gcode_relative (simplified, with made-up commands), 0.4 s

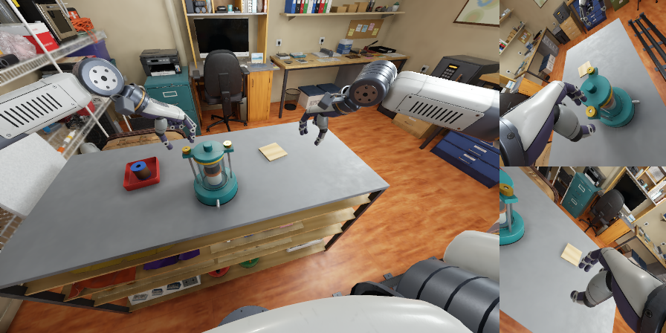R 525 -340 243, 0 1 -100, 99 17 0, 51, tips 15 14 125, 24 79 125, 6 80 125, -10 40 66, -21 40 59. L 586 77 258, 0 0 -100, -37 93 0, 50, tips 16 -14 124, 24 -79 125, 6 -79 125, -10 -41 61, -22 -40 55. Base. Camera 129 -22 568, 68 -18 -71, -26 -97 0

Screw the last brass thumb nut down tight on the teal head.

T1 G91 G1 X0.0 Y0.0 Z0.0 A0.0 B0.0 C0.0 S50.3
T2 G91 G1 X-15.1 Y68.1 Z30.2 A-0.2 B0.0 C14.8 S50.2
T2 M100 (ring) -0.5 0.5 1.0
T2 M100 (little) -0.6 -0.1 3.1
